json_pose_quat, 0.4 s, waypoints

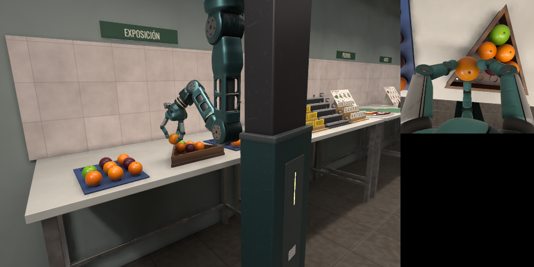R 399 2 120, 32 -5 -95, -51 -85 -13, 45, tips 0 -30 152, 27 15 152, -27 16 152. Base. Camera -437 603 323, 72 -66 -19, -68 -73 -4
{"arm": {"position": [0.399, 0.002, 0.120], "rotation": [0.020, -0.948, 0.273, -0.162], "gripper": 0.045, "thumb": [0.000, -0.030, 0.152], "index": [0.027, 0.015, 0.152], "middle": [-0.027, 0.016, 0.152]}, "base": [0.000, 0.000, 0.000]}

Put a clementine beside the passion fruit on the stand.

{"arm": {"position": [0.390, -0.024, 0.068], "rotation": [0.011, -0.948, 0.269, -0.169], "gripper": 0.030, "thumb": [0.000, -0.023, 0.150], "index": [0.016, 0.009, 0.148], "middle": [-0.016, 0.009, 0.148]}}
